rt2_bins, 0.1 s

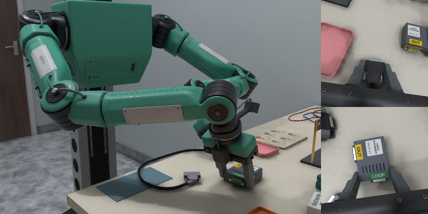R 718 11 22, -7 38 -92, 98 18 0, 59. L 600 122 17, 65 15 -74, 22 -98 0, 39. Camera 1163 -513 346, -80 56 -23, 57 82 -1

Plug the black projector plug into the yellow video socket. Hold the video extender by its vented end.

0 128 128 128 128 128 128 140 128 128 128 128 128 128 187
